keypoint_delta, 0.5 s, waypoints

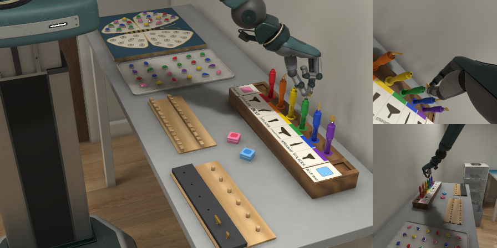R 276 593 1049, 19 94 -29, 96 -11 27, 0, tips 15 40 124, 16 53 125, 7 44 66. Base. Camera 747, 0 55 84, 100 1 0

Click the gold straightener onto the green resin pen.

R499504500t501505498i501495499m500500500 B500500500
